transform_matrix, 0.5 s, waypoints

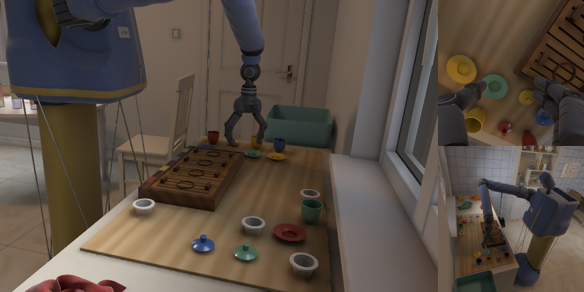R 646 -39 96, -1 0 -100, -92 -40 1, 94, tips 0 -60 177, 15 56 178, -15 56 178. Base. Camera 761 -1347 475, -16 94 -30, 98 18 4
matrix: 0.401 -0.916 -0.011 0.646 -0.916 -0.401 -0.003 -0.039 -0.002 0.011 -1.000 0.096; gripper: 0.094; thumb: 0.000 -0.060 0.177; index: 0.015 0.056 0.178; middle: -0.015 0.056 0.178
base: 0.000 0.000 0.000

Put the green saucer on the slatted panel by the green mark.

matrix: 0.509 -0.861 -0.003 0.678 -0.861 -0.509 -0.003 0.009 0.002 0.004 -1.000 0.079; gripper: 0.086; thumb: 0.000 -0.056 0.177; index: 0.015 0.053 0.178; middle: -0.015 0.053 0.178
